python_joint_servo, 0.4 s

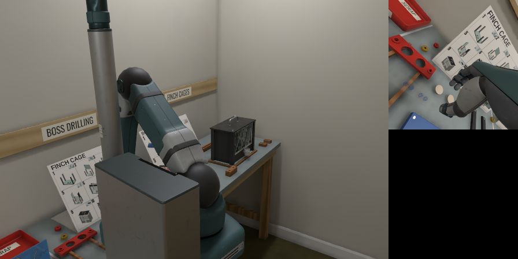R joints -85 44 120 -20 -12, 94 511 106, 13 1 -99, -9 100 -1, 46, tips 15 16 125, 21 77 126, 4 77 125. Torso joints 740. Base. Camera -438 -493 798, 67 67 -31, 70 -71 -2
arm.servo_j([-1.489, 0.762, 2.086, -0.358, -0.211])
arm.gripper.move(0.046)
arm.move_thumb(0.015, 0.016, 0.125)
arm.move_index(0.021, 0.077, 0.126)
arm.move_middle(0.004, 0.077, 0.125)
torso.move(0.740)
base.move(0.000, 0.000, 0.000)

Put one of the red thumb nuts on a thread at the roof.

arm.servo_j([-1.486, 0.762, 2.085, -0.357, -0.212])
arm.move_middle(0.004, 0.077, 0.126)
base.move(-0.101, 0.004, -0.074)
